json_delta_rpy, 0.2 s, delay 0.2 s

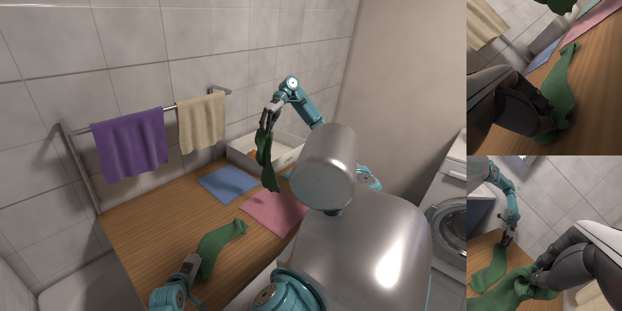R 494 -274 366, 0 37 -93, 1 93 37, 0, tips 15 35 125, 21 50 126, 3 51 127. L 434 188 24, 20 -32 -93, -50 78 -37, 0, tips 15 -35 125, 22 -50 126, 4 -48 126. Base. Camera 30 456 762, 57 -64 -51, -75 -66 -1

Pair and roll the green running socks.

{}
